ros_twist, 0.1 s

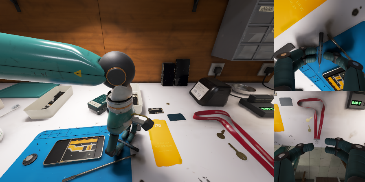R 382 -358 973, 0 -2 -100, 12 -99 2, 24, tips 0 -21 129, 12 20 131, -12 20 131. L 399 36 753, 2 0 -100, -88 48 -2, 14, tips 0 17 130, 12 -14 131, -12 -14 131. Base. Head -1 29. Camera 199 -1 1048, 88 -1 -48, -1 -100 0

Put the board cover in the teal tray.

right_twist: {linear: {x: 0.000, y: 0.000, z: 0.000}, angular: {x: 0.00, y: 0.00, z: 0.00}}
right_gripper: {position: 0.024}
right_thumb: {thumb_x: 0.000, thumb_y: 0.000, thumb_z: 0.000}
right_index: {index_x: 0.000, index_y: 0.000, index_z: 0.000}
right_middle: {middle_x: 0.000, middle_y: 0.000, middle_z: 0.000}
left_twist: {linear: {x: 0.000, y: 0.000, z: 0.000}, angular: {x: 0.00, y: 0.00, z: 0.00}}
left_gripper: {position: 0.020}
left_thumb: {thumb_x: 0.000, thumb_y: -0.016, thumb_z: 0.000}
left_index: {index_x: 0.000, index_y: 0.000, index_z: 0.000}
left_middle: {middle_x: 0.000, middle_y: 0.000, middle_z: 0.000}
cmd_vel: {linear: {x: 0.000, y: 0.000}, angular: {z: 0.00}}
head: {pan: 0.00, tilt: 0.00}
